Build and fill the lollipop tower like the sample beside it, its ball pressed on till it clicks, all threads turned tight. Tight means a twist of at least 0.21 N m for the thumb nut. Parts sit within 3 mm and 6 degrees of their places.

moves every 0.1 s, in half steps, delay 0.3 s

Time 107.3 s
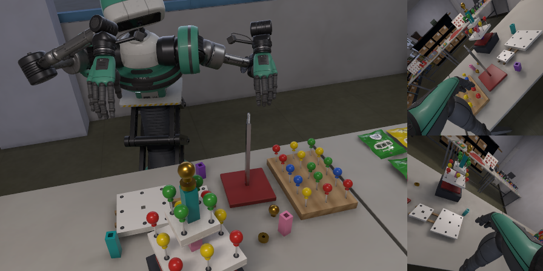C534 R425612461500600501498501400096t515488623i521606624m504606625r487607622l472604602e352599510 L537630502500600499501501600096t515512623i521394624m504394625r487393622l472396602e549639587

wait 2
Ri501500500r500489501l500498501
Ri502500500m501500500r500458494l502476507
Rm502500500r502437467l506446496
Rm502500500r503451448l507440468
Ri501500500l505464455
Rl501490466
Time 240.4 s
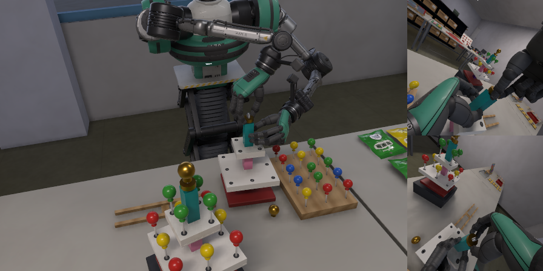C534 R520621449499600500405499468019t507529623i524564625m506563624r490541557l478542552e467562487 L525635449404521483483500599020t515471624i524436626m506436626r490457556l478458551e602632558

R501498493497502500500t518526490i498486495m500492497
hold
Rt519523492m500496498
Rt511512497i499492498m500498499
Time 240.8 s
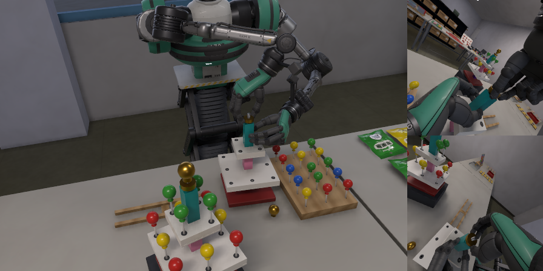C534 R520621449498600501402499481017t508531623i523564625m506561623r490543556l478542551e470564487 L525635449404521483483500599020t515471624i524436626m507435626r490457556l478458551e602632558

R500498490498504499500t501501500i500499500m499500500
R500498490498494499500t500499500i500501500m500501500
R502498491500472500500t501499500i500502500m500502500
R502498494500448500500t503499500i500502500m500502500e467476497
R502498494498426499500t504499500i500503500m500501500
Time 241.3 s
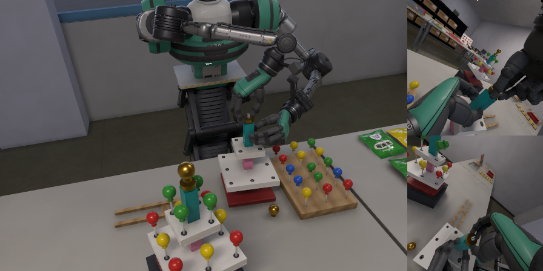C534 R520621449498600500402498481017t506531623i523565625m506561623r490543556l478542551e470564487 L525635449404521483483500599020t515471624i524436626m507435626r490457556l478458551e602632558

R502498497498412499500t507495501i500504500m500504500r500499502l500499501e434468493
R502498501500408500500t510496501m501507501r500499504l500500503
R500498503500418500500t511496501l500499504e433478498
R502498504500438500500t506499500m500503501r500499507l501497504
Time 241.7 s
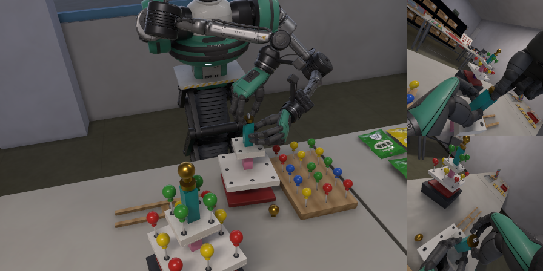C534 R520621448498600500415499448025t505526623i523567625m506565624r490543556l478542551e463560486 L525635449404521484483500599020t515471625i524436626m507436626r490457556l478458551e602632558

R500500503500460500500t501500500i500501500r500499505l501498505
R502498501500482500500r500499503
Rr500500502
hold
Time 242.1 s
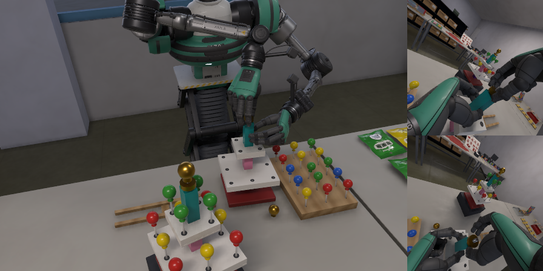C534 R520621448498600500459499409034t516522624i523570625m507571625r490541562l478540555e449555485 L525635449404521483483500599020t515472625i524436626m507436626r490457556l478458551e602632558

R499500502l500500501
Rt499505500i500496500m500495500
Rt499510500i500491500
R500500500500502500500t500504500i500496500m500495500l501500500
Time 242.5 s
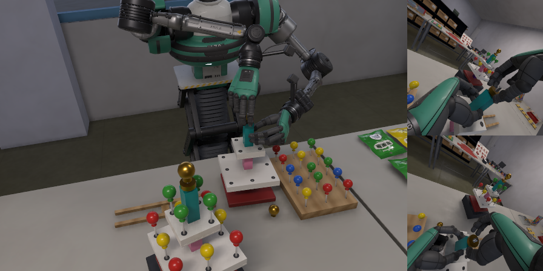C534 R520621448498600500466499406034t516522624i523571625m506571625r490540566l478539559e447555485 L525635449404521484483500599020t515472625i524437626m507436626r490457556l478458551e602632558

Rt500499500i500496500m500495500
R498500499500506500500t501509498i500497499m500497499
R500500500500512500500t504533488i498485495m499487494r500500498l500500498
R499498502500524500500t507551472i497476490m499478488r500500497
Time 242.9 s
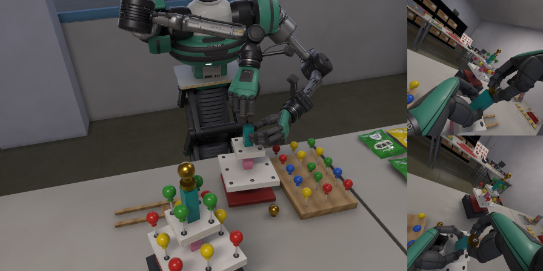C534 R520621448498600500466499406025t515526625i523565625m506566625r490540566l479539560e447555485 L525635449404521484483500599020t515472625i524436626m507436626r490457556l478458551e602632558

R498498499500542500500t509555464i496473487m499473485r500500497l501500497
R497498498500552500500t510555464m498471484r500500497e546504503
R497498498500556500500t512552468i493479490m497472485r500500497l501501497
R493498499500558500500t514546474i495482492m499476488r500500497
